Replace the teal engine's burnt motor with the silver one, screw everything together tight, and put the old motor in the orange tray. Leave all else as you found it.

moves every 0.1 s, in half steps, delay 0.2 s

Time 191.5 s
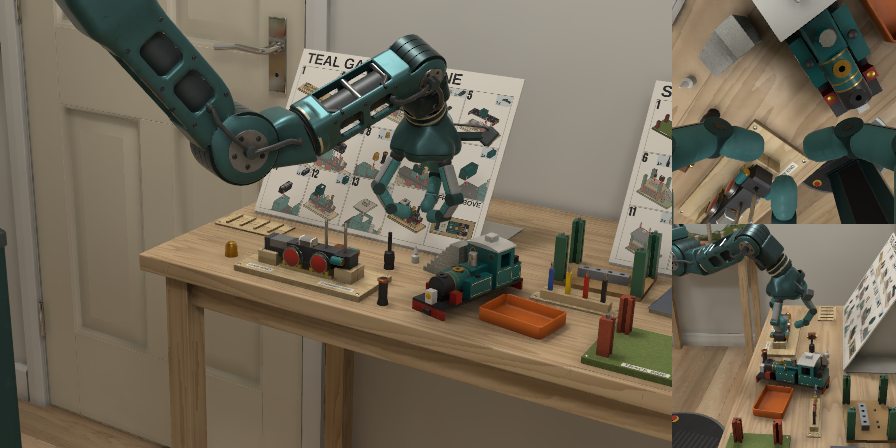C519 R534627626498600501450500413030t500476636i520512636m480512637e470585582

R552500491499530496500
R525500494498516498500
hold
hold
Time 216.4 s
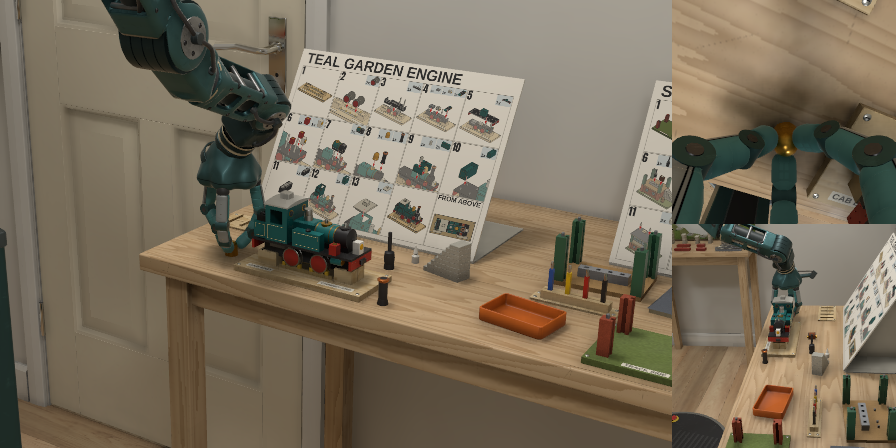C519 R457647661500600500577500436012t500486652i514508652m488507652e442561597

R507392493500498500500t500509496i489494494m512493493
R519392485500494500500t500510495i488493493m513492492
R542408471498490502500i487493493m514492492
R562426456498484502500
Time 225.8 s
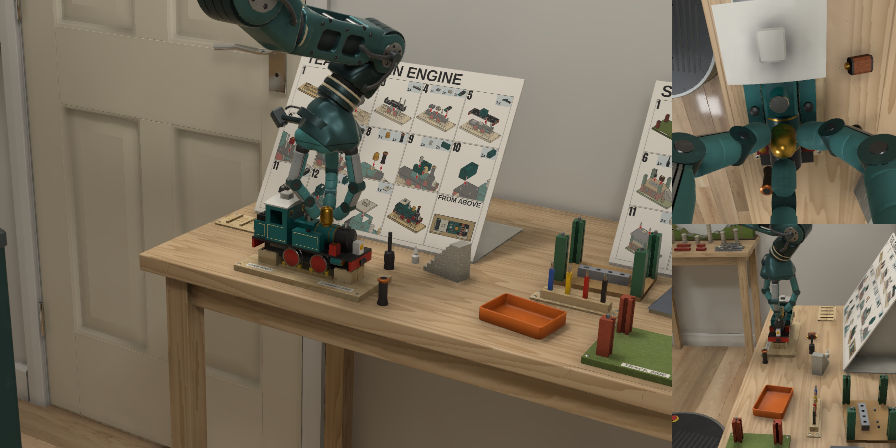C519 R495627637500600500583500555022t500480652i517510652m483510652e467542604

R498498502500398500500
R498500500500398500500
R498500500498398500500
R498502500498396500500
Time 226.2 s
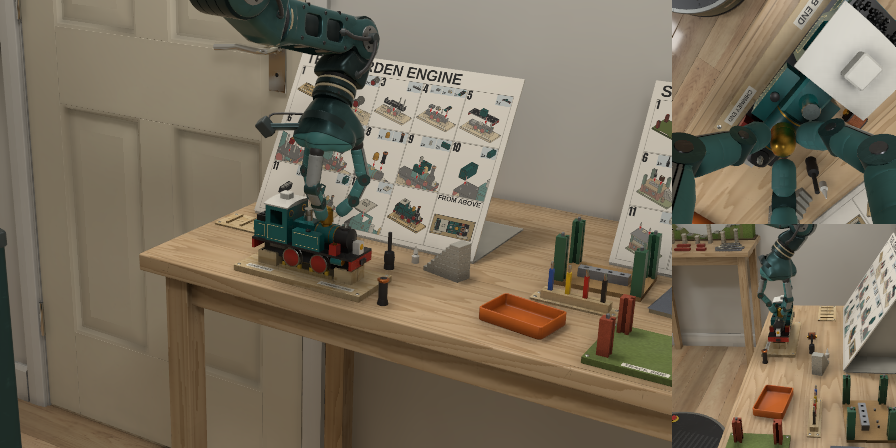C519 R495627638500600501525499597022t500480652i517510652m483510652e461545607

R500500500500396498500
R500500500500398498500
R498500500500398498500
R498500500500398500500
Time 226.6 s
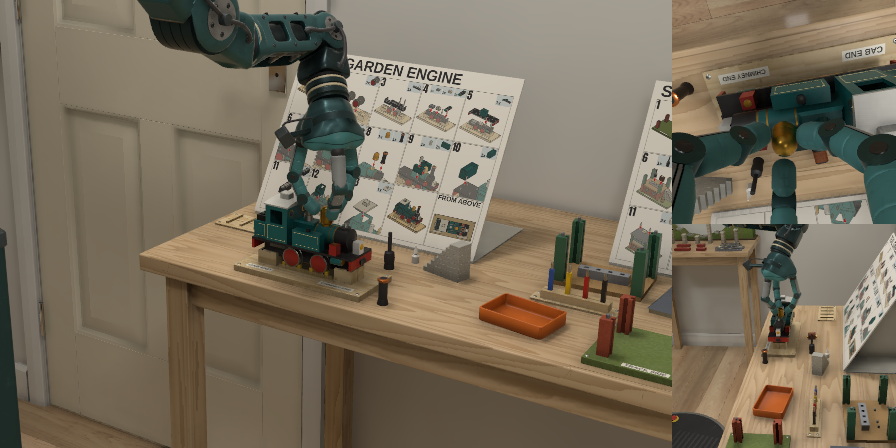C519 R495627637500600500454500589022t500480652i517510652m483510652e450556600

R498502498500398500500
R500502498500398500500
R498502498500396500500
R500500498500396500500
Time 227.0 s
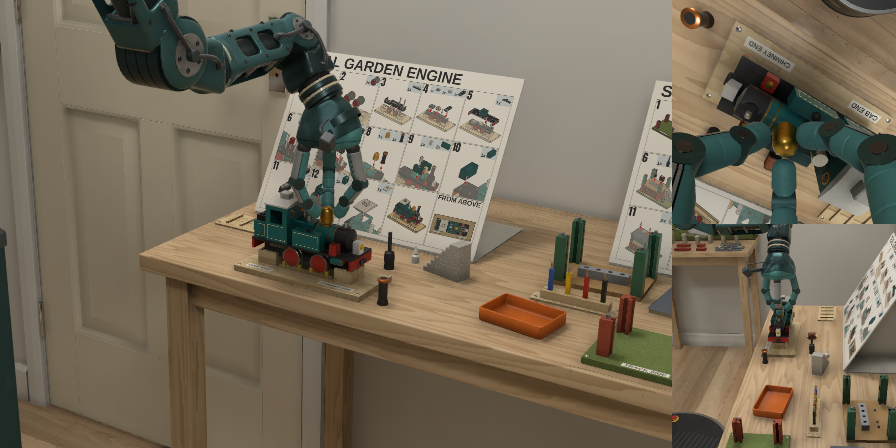C519 R495627637499600500407500536022t500480652i517510652m483510652e442564589

R500500498502398500500
R500500500502398500500
R500500500502404498500
R500500500502438498500
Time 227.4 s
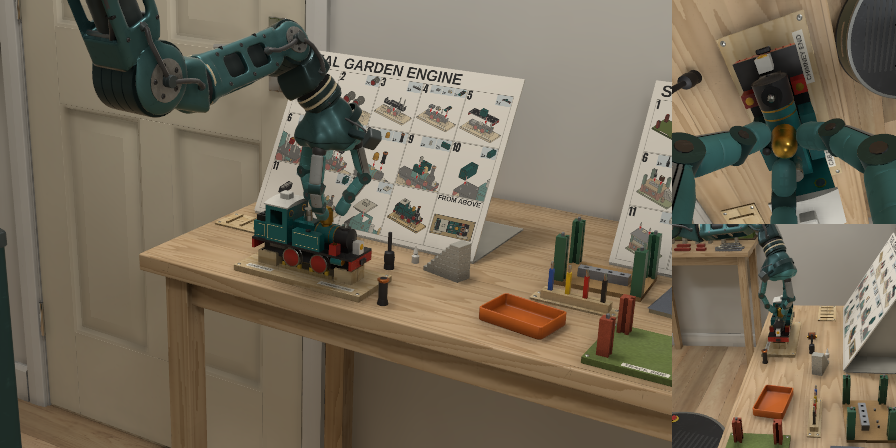C519 R495627637499600499407499464022t500480652i517510652m483510652e438569580

Rm499501501
R500500500500496500500
hold
hold
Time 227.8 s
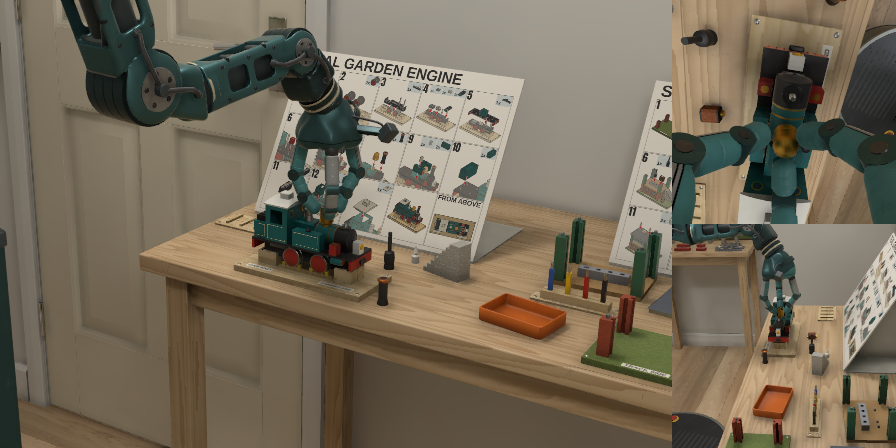C519 R495627638500600500420500440022t500480652i517510652m483510652e437569577

hold
hold
R500502498
R498502498
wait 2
Rm499501500
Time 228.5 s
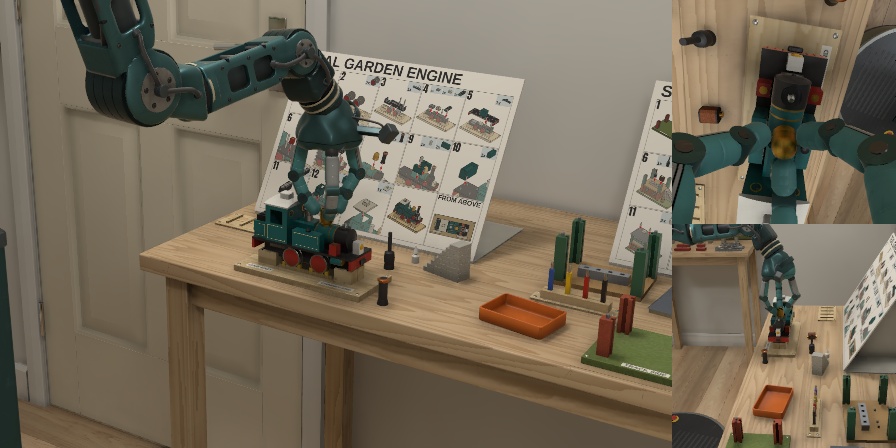C519 R495627637500600500420500440022t500480652i517510652m483510652e437570577

hold
Rt500504500i496498500m504498500
hold
Rt500504500
Rt500504500i496498500m501500500
Rt500502499i497498498m504498498
Rt500506497i492495495m509495495
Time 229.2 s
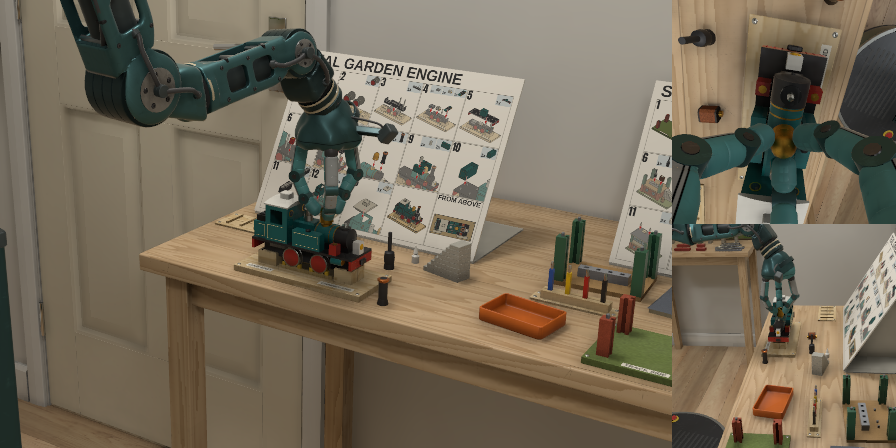C519 R495627637500600500420500440015t500484652i513508652m486508652e437570577

Rt500507496i491495494m511494494
hold
R500500500500508500500t500506497i492495496
R500498500500524500500
R500498500500550500500
R500500500500578500500
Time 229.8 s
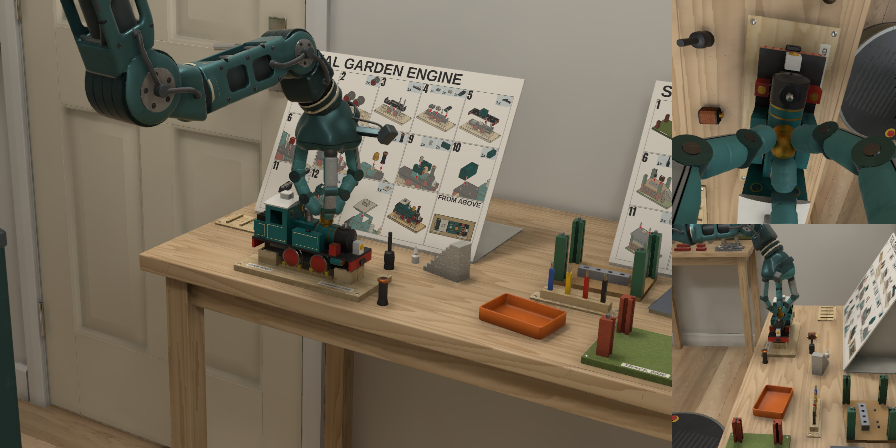C519 R495627637500600500416500446014t500485652i513507652m486508652e437570577

R502500498500594500500
R502500500498600500500t500507496i491495495m511494494
R502500500498602500500t500508496i489494494m512493493
R502500498500604500500t500509496i488493494m513492493
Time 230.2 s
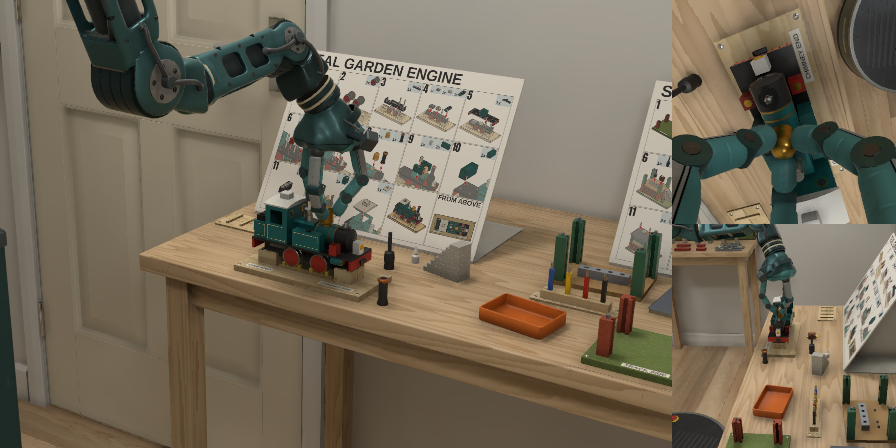C519 R495627637500600500400500503013t500485651i513507652m486508652e439567584

R502498498500602500500
R502498498500602500500
R500500498498602500500
R500500498500602502500
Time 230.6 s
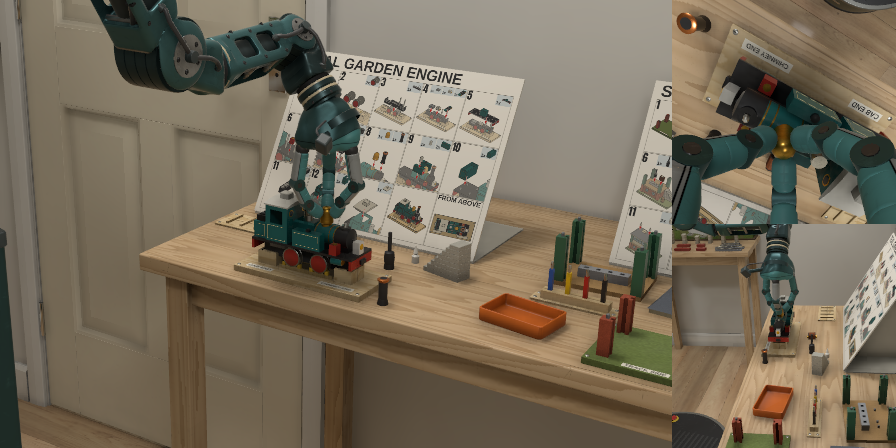C519 R495627637500600500428500569013t500485651i513507652m487508652e445561595

R500500498500602502500
R500500498500604502500
R500500498500604502500
R500500498502602502500
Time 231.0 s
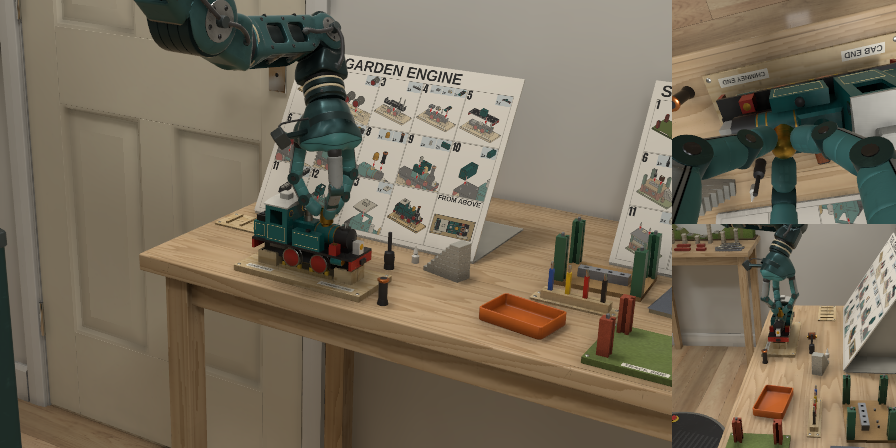C519 R494627637501600500491500600013t500485651i513507652m487508652e455551604

R500500498502602502500
R500500498502604502500
R500500498502604500500
R500500500502604500500
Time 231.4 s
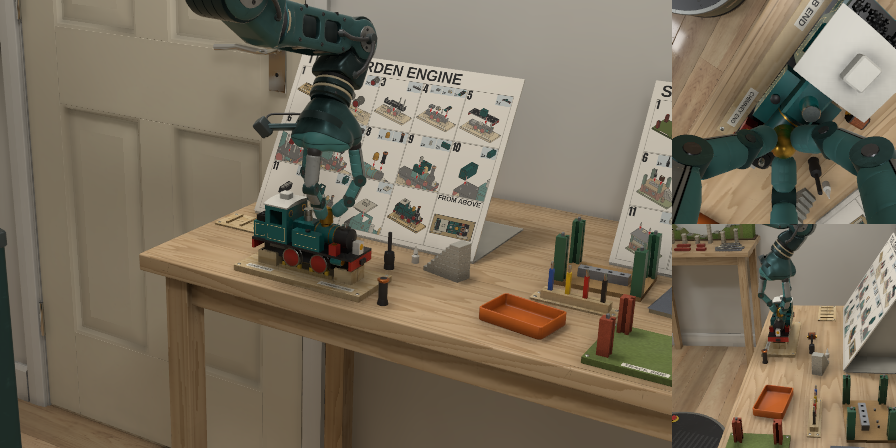C519 R494627637501600499559500581013t500485651i513507652m487508652e464542607

R500500500502602502500
R500500500502602502500
R500500500502604500500
R500500502504604499500
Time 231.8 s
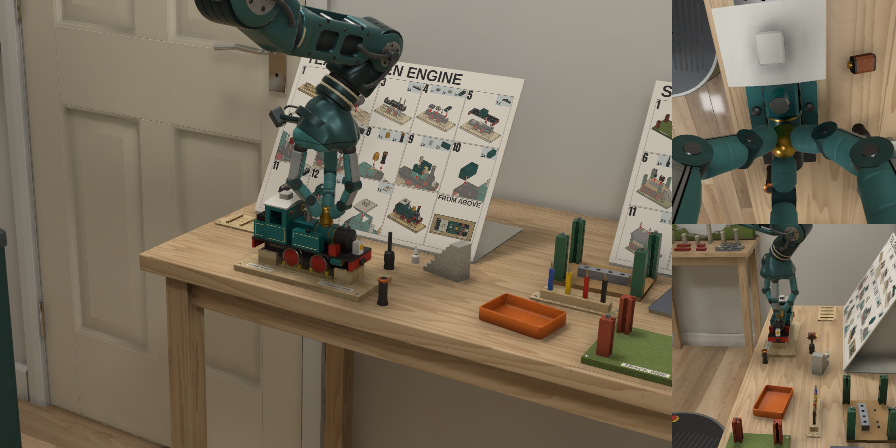C519 R494627637500600498598500522013t500485651i513507652m487507652e466547599

R500500502504604499500
R500500502504604501500
R500500502504604501500
R502500502502604498500
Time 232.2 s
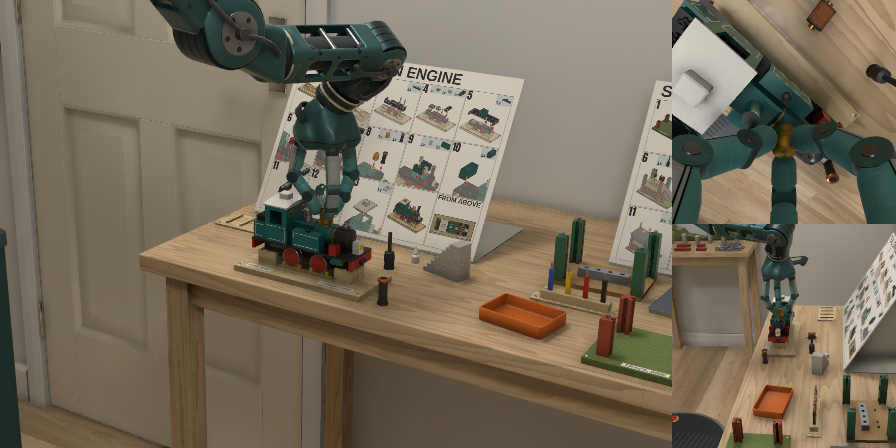C519 R494627637500600498587499451013t500485651i513507652m487507652e459557589

R500500502502602498500
R500500502502602498500
R500500502502604498500
R502500502502604498500
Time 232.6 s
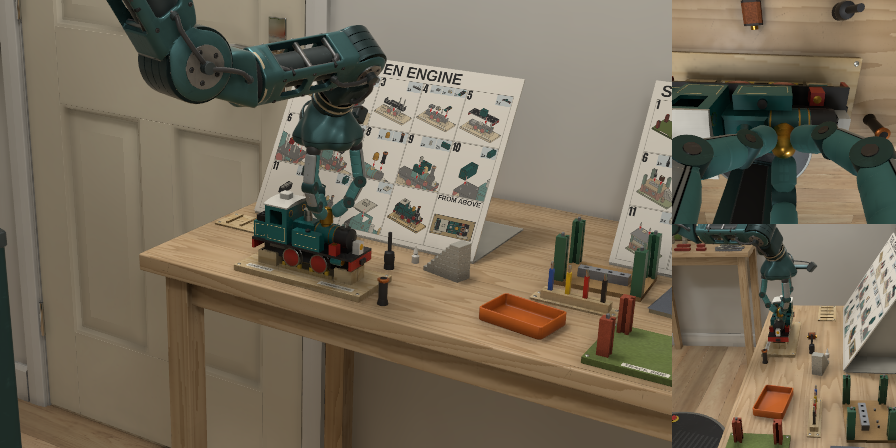C519 R495627637499600498534498406013t500485651i512507652m487507652e449565580

R502500502503604496500
R500498500503602496500
R500498502503580496500
R502498502502542498500
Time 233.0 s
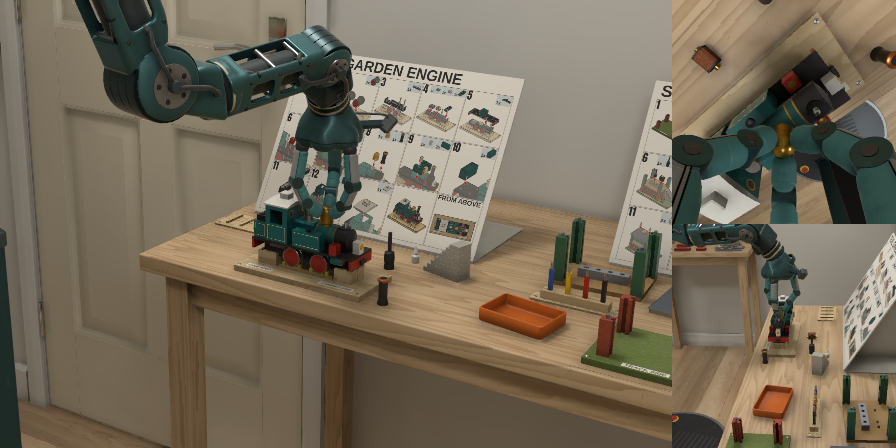C519 R495627637499600499462499407012t500485651i512507652m487508652e440569576

hold
Rt500505498i492496496m508495496
hold
Ri492496495
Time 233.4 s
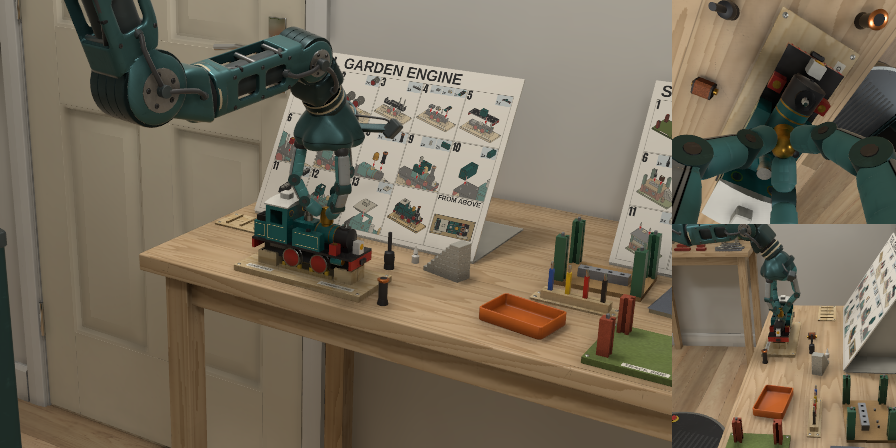C519 R495627637500600500446500416013t500485652i512507652m487508652e439569576

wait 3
Rt500503499i496498498m504497498
R500498500500498500500t500501500i500500501m501500500
R500498500500488500500t500499500i501501500m499500500
R502498500500474500500t500498500i501501500m499501500
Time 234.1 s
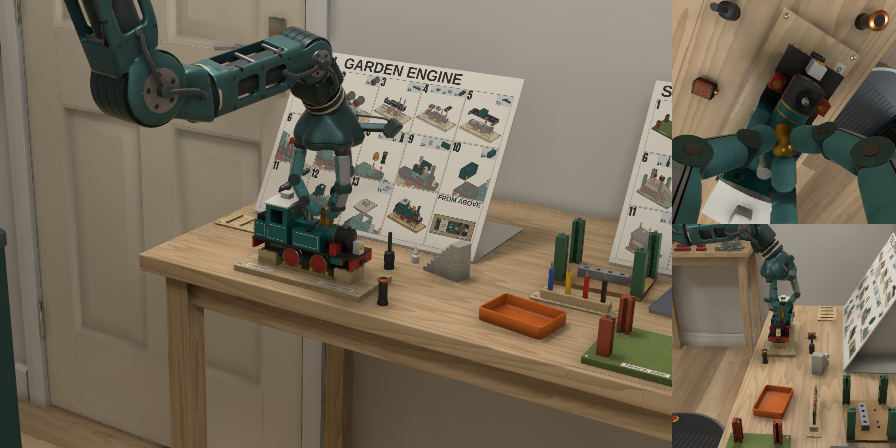C519 R495627637500600500446500416014t500484652i513507652m486508652e439569576

R500500500500446500500t500497499i502501499m498501499
R500502500500418500500t500497500i502501500m498501500
R500502500500400500500i502501500m498501500
R502500500500396500500t500498500i502501500m498501500
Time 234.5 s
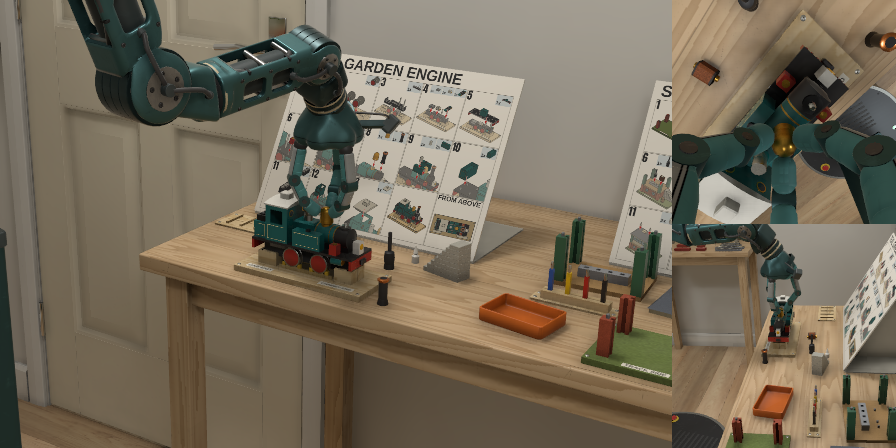C519 R495627637500600499479499402019t500482652i515509652m484509652e442569576

R500498500500396500500i502501500
R500498500500398502500t500499501
R500500500500396502500t500499501
R502500500500398502500
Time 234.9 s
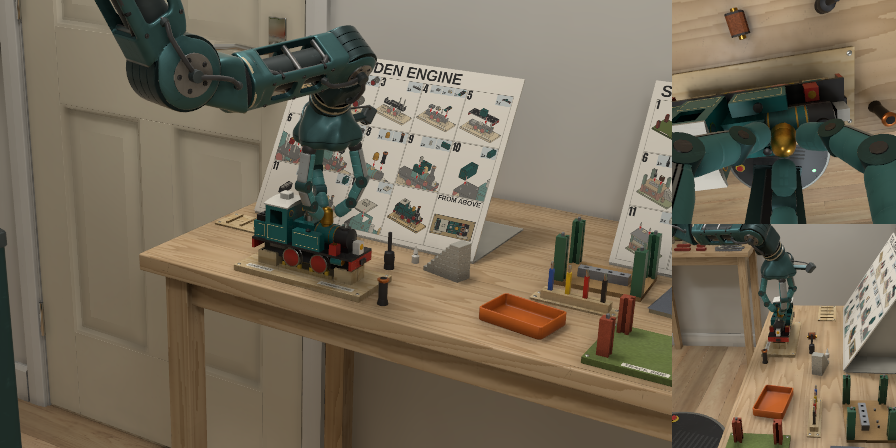C519 R495627637501600499550499413023t500480652i517510652m483510652e451564582

R502500500500398502500i501501501
R500500500500398500500
R498500500500396500500
R498498502500396500500
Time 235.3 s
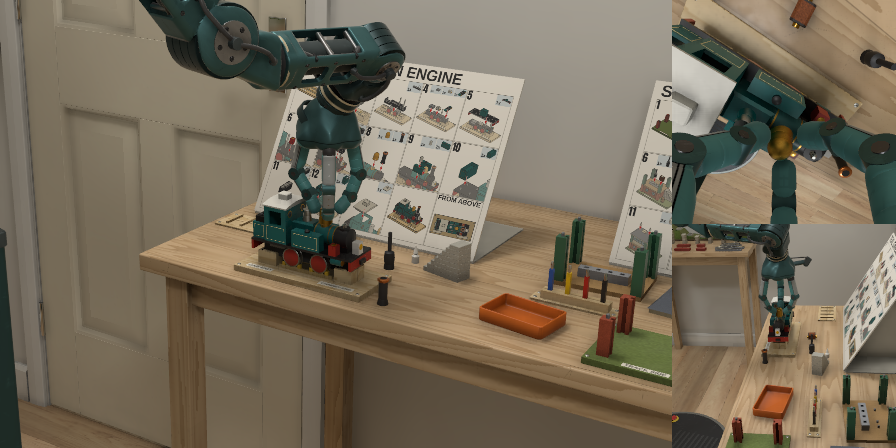C519 R495627637501600500595500468024t500480652i518510652m483510652e461555591

R500498502500398500500
R500498502498398500500
R500498500498398500500
R500498502500398500500
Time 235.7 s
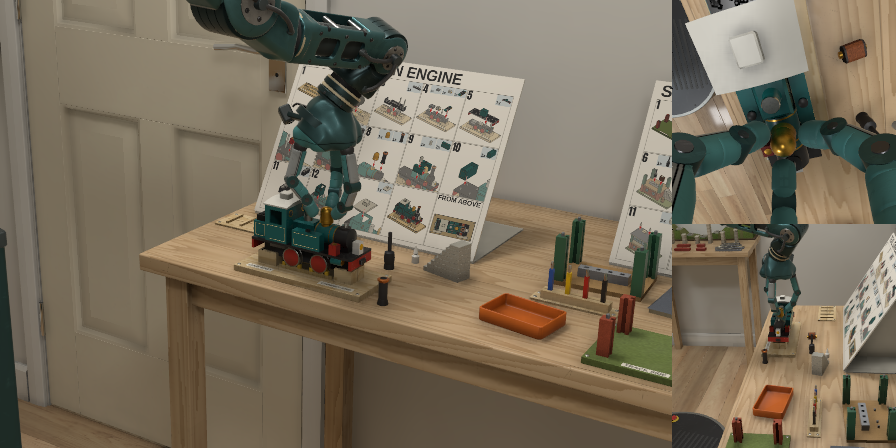C519 R495627637501600500592499540024t500479653i518511653m483510652e466545601

R500500502500396500500
R498500500498396500500
R498500500498398500500
R498500500500398500500
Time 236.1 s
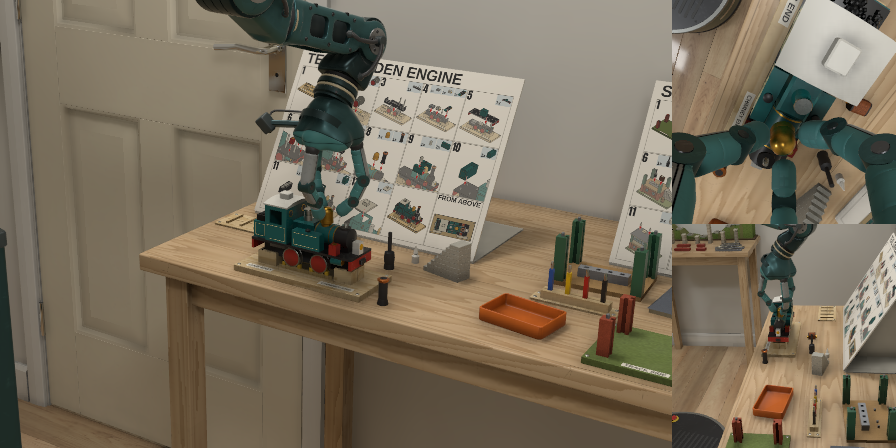C519 R495627637500600500541500591024t500479653i518511653m483510652e463543607

R498500500500398500500
R498502500500398498500
R498500500500398498500
R498500500500396498500
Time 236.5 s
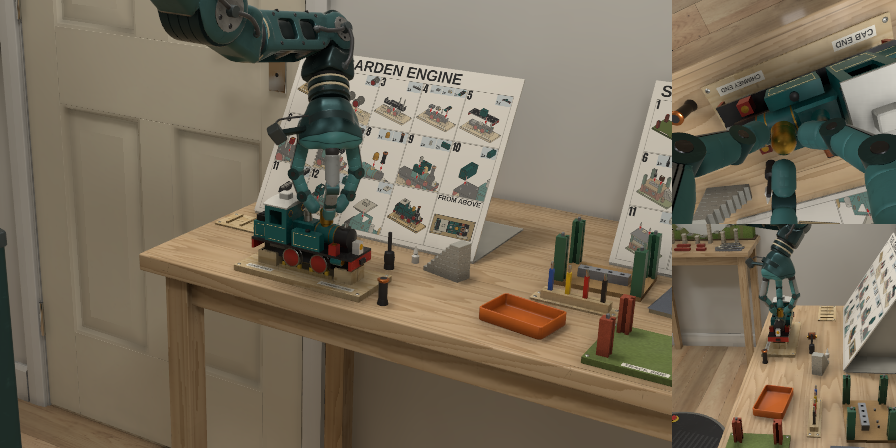C519 R495626638500600500471499596024t500479653i518510653m483510652e452553602

R500500498500396500500
R500502498500398500500
R500502498500398498500
R498500500500398498500
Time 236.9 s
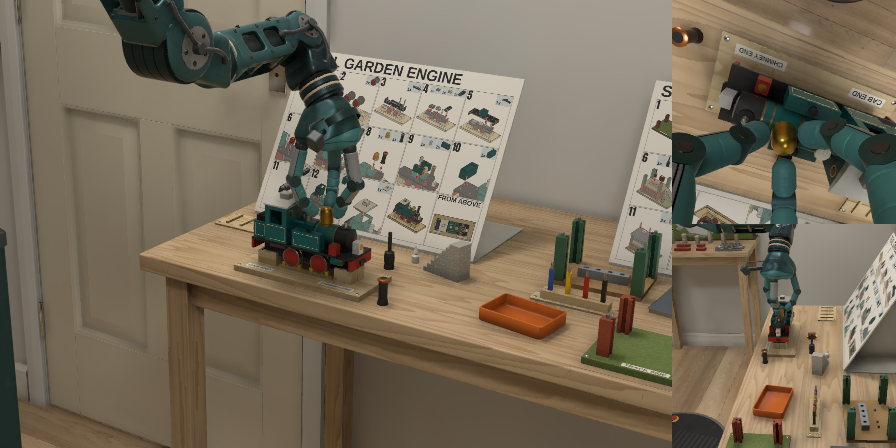C519 R495626637499600500414499552024t500479653i518510653m483510652e443563592

R498500498500398500500
R500500498500398500500
R500500498502398500500
R500500500502404500500
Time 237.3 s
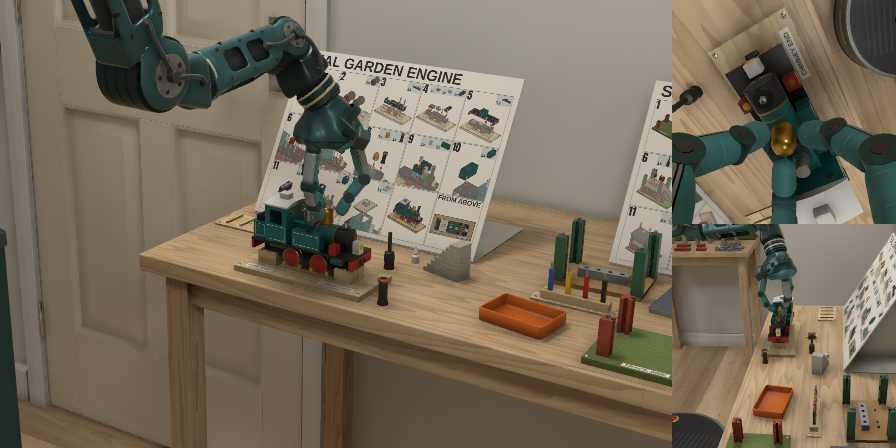C519 R495626637500600499402499481024t500479653i518510653m483510652e438568581

R502500500502438498500
R502500500500474498500
hold
hold
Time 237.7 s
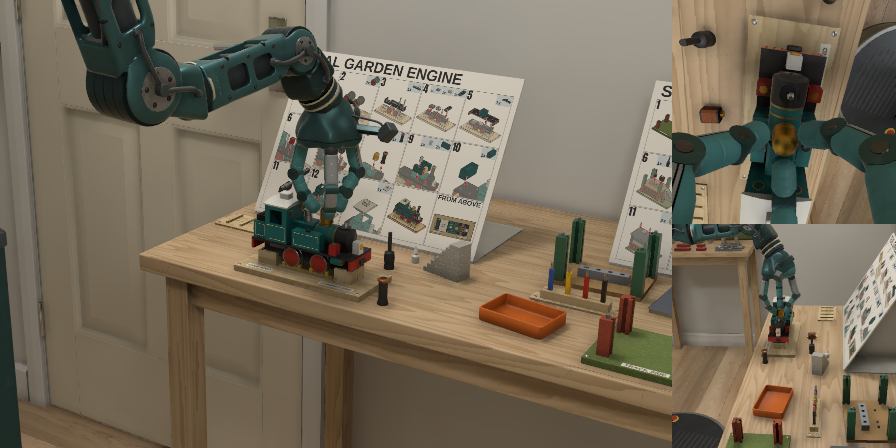C519 R495626637501600500420500440024t500479653i518510653m483510652e437570577

hold
hold
R500502498
hold
hold
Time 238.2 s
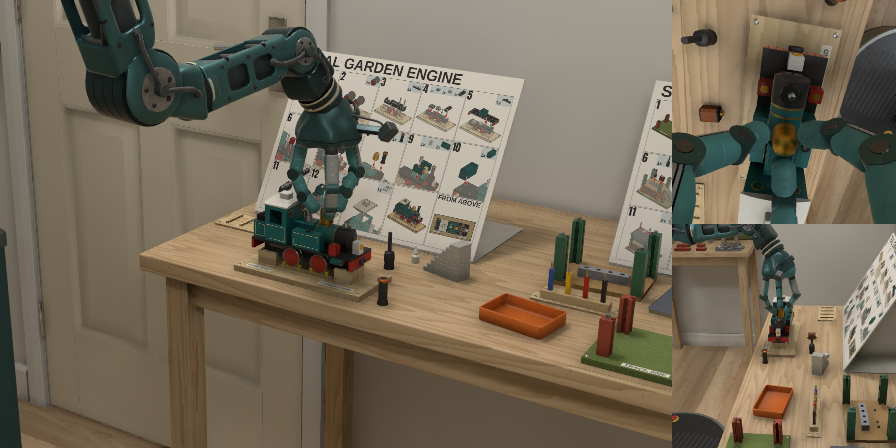C519 R495626637500600500420500440024t500479653i518510653m483510652e437570577

R498500500
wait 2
Rt500505500i495497500m503498501
hold
Rt500506500m504498501
Rt500506500i495497500m505497500
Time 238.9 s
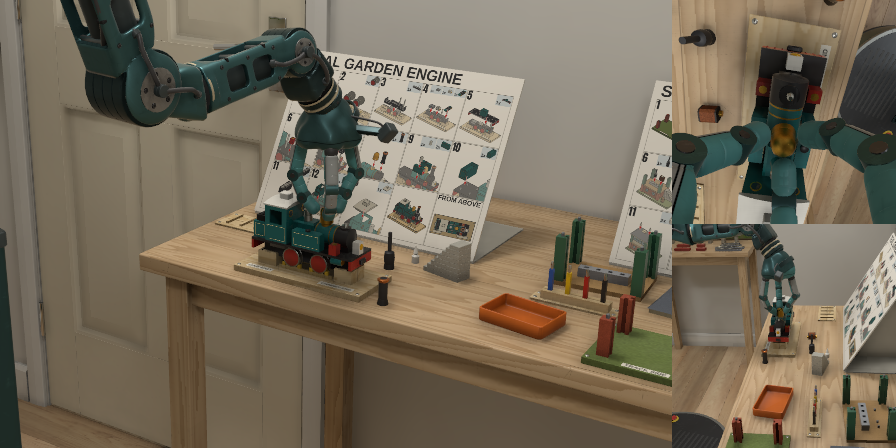C519 R495627637500600500420500440018t500483653i515509653m485509653e437570577

Rt500500499i499499499m503498499
Rt500505497i494496496m506496496
Rt500509495i489494493m511494493
Rt500513494i486492492m514492491
R502500500500510500500
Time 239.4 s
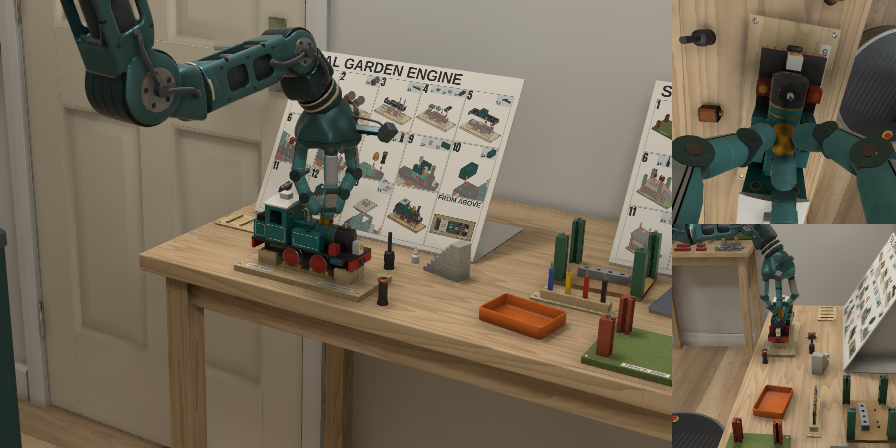C519 R495627637500600500420500440014t500484653i513508652m487508653e437570577

R500498500500526500500t500511495
R500500500500550500500
R500500500500576500500
R500500498500594500500
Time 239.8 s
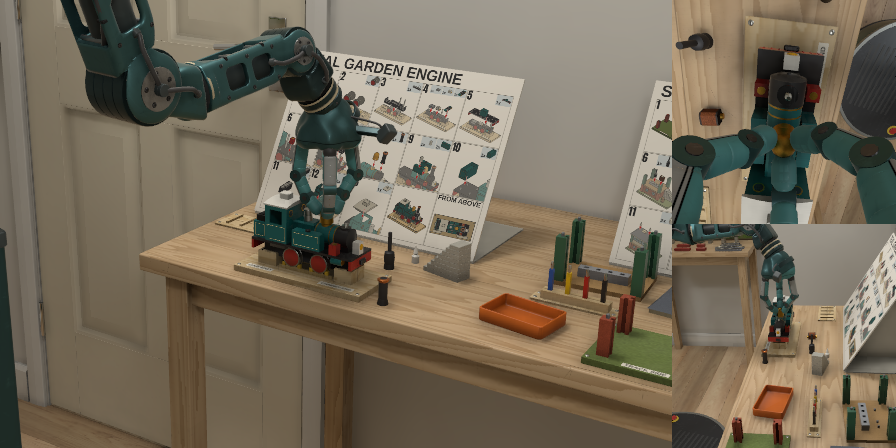C519 R495627637500600500413500450012t500485652i512507652m487507652e437569578

R500500500500600500500
R502500500500602500500
R502500500500602500500
R500500498500602500500
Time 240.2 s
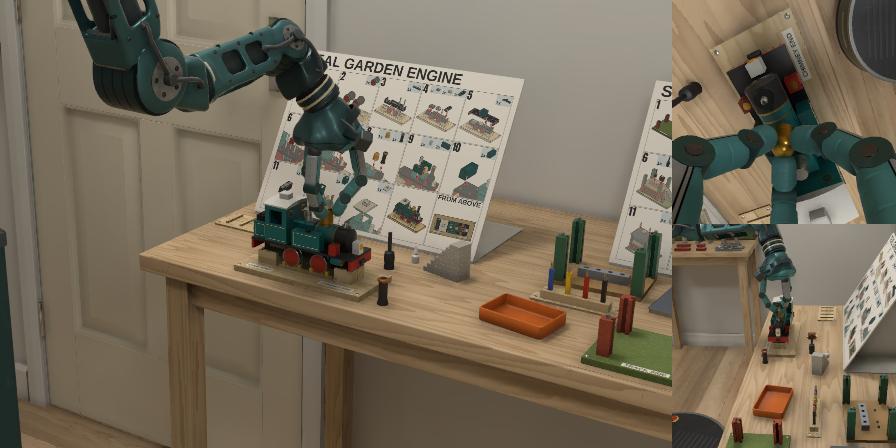C519 R494627637500600500401500513012t500485652i512507652m487507652e440566586

R500500498498602500500
R500500498498602502500
R500500498500602502500
R500500498500602502500
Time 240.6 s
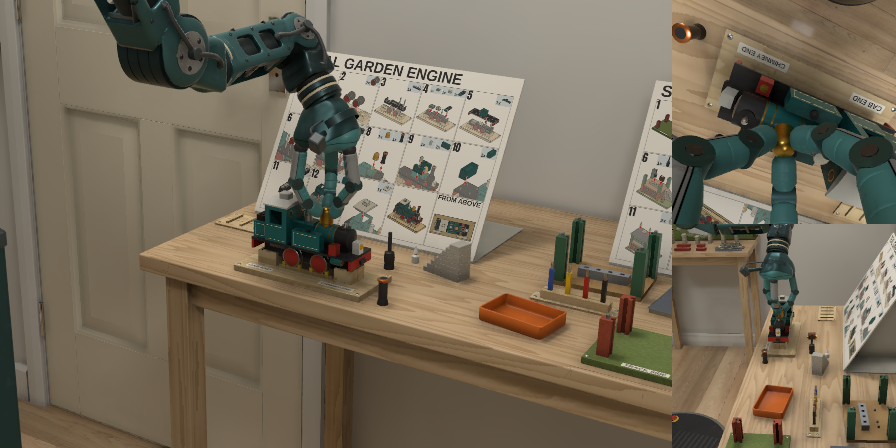C519 R494627637501600500434500575012t500485652i512507652m487507652e447559597

R500500498500602500500
R500500500500602500500
R500500500502602502500
R500500500502604502500
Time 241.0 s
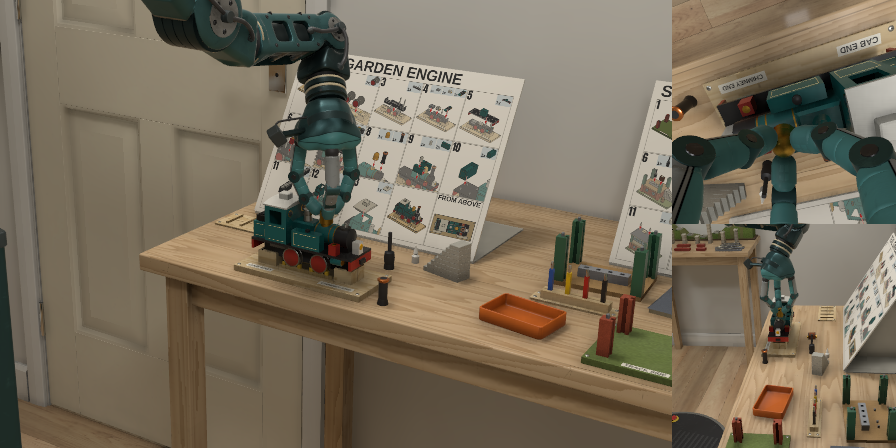C519 R494627637501600500500500600012t500485652i512507652m487507652e457549605

R500500500502604502500
R500498500502604500500
R500498500502602500500
R500500502502602500500
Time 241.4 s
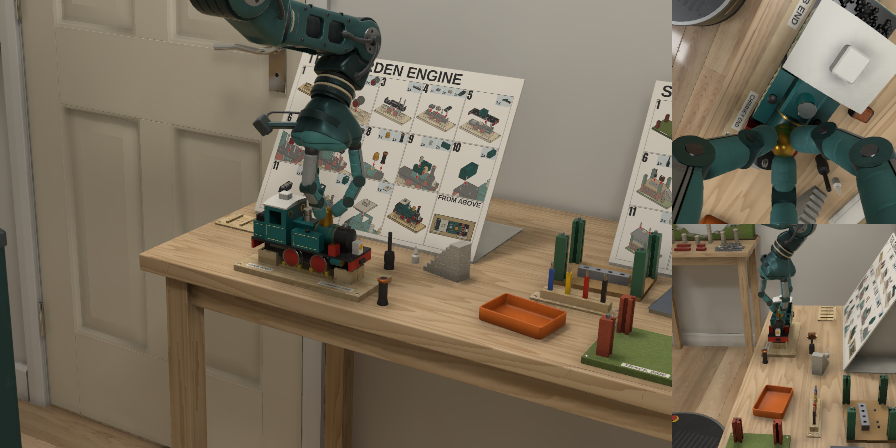C519 R494627637500600499567500575012t500485652i512507652m487507652e465543605

R500500502502602500500
R500500502504604501500
R500500502504604501500
R500500502502604498500
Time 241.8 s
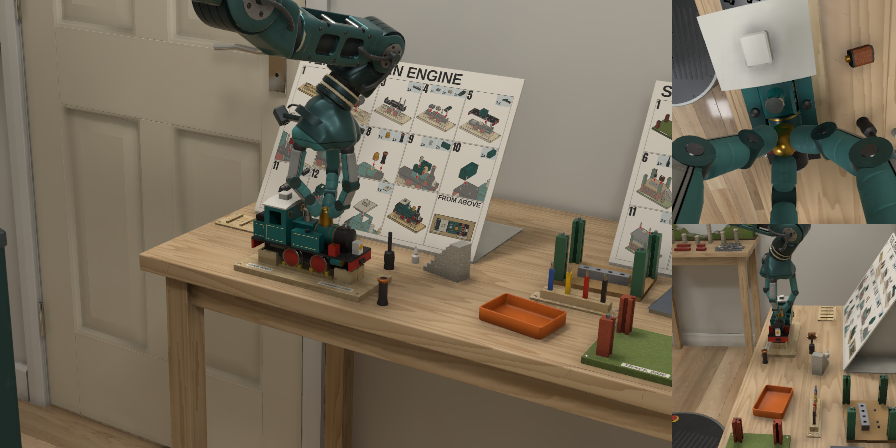C519 R494627637500600498599500512012t500486652i512507652m487507652e464550596

R499500504502602498500
R499500504504602499500
R499500504504604499500
R500500502502604498500
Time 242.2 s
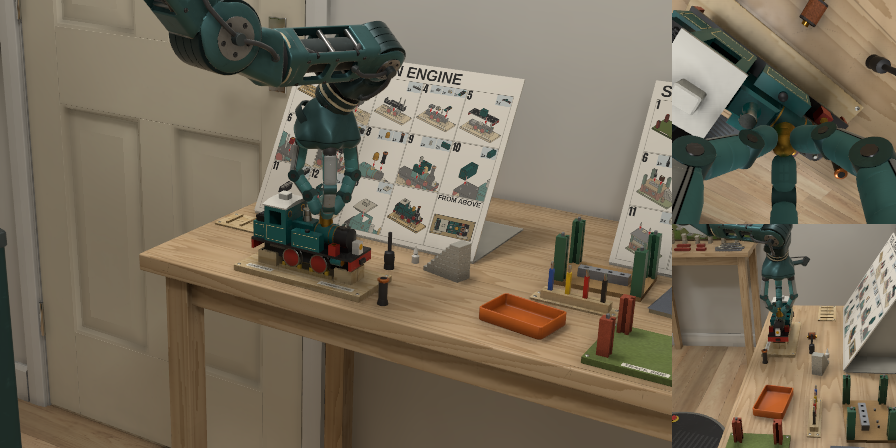C519 R494627637500600498583499444012t500486652i512507652m488507652e457560586

R500500502502604498500
R500500502502604498500
R500500502502604498500
R500500502503602496500
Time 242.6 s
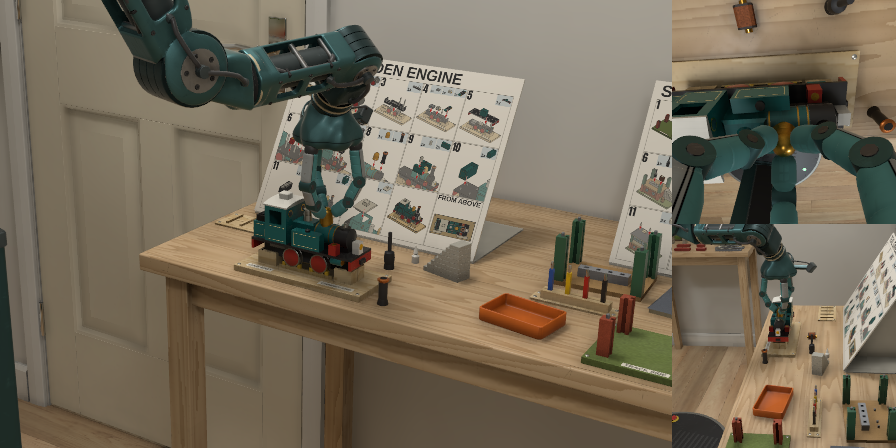C519 R494627637499600499524499403012t500486652i512507652m488507652e447566579

R500500502501602496500
R500498502503580496500
R502498502503542496500i487492493m512493494
hold
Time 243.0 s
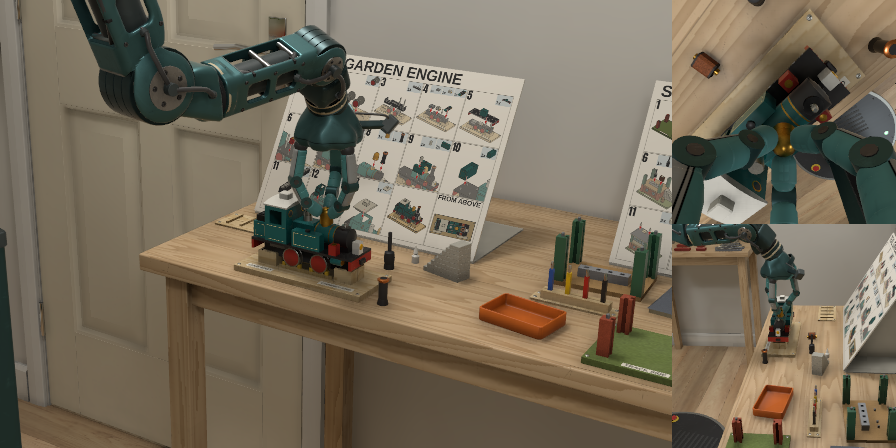C519 R494627637499600499455499411012t500486652i512507652m488507652e439569576

R500498502500502498500
hold
hold
hold
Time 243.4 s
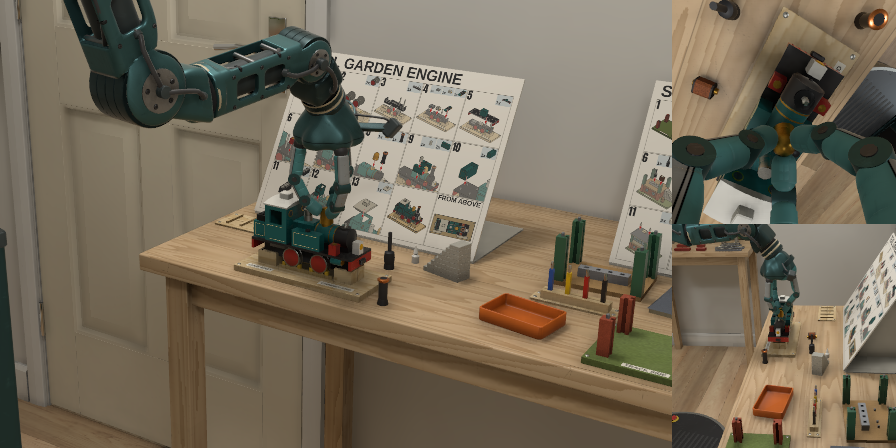C519 R495627637500600500446500416011t500486652i512507652m488507652e438570576

hold
Rt500508496i490494494m509495495
R500500500500496500500t500503499i497498499m503498499
R500500500500488500500t500499500i501500500m499500500
R500500500500474500500t500499500i501501500m499501500
R500500500500446500500t500498500i501501500m498501500
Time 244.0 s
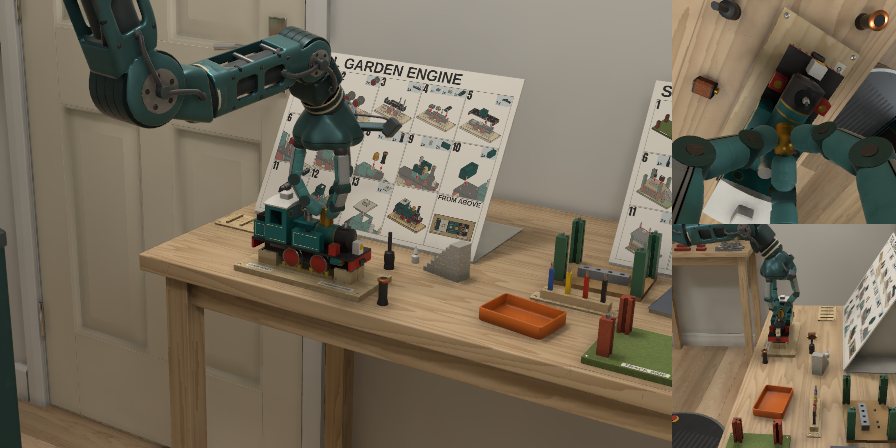C519 R495627637500600500449500414013t500485653i513508653m487507652e439569576

R500502500500416500500t500498500i502501500m498501500
R500502500500400500500t500497500i502501500m497502500
R502500500500396500500m498501500
R502498500500398502500
